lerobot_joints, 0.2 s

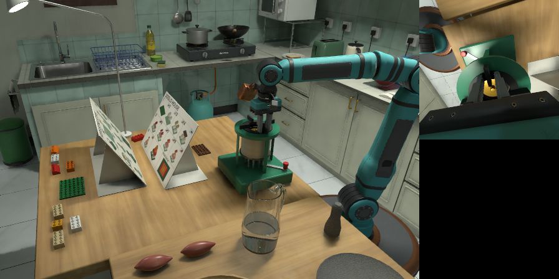R joints 46 -14 108 0 86 69, 373 -325 250, 0 0 -100, 91 -42 0, 24. Base. Camera 1370 300 811, -65 -60 -47, -68 74 1
{"j1.pos": 46.1, "j2.pos": -14.1, "j3.pos": 108.1, "j4.pos": 0.0, "j5.pos": 85.9, "j6.pos": 68.9, "grip.pos": 21, "forward.pos": 0.0, "left.pos": 0.0, "turn_left.pos": 0.0}

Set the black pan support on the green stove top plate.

{"j1.pos": 46.2, "j2.pos": -14.0, "j3.pos": 106.7, "j4.pos": 0.0, "j5.pos": 87.2, "j6.pos": 68.8, "grip.pos": 21, "forward.pos": 0.0, "left.pos": 0.0, "turn_left.pos": 0.0}
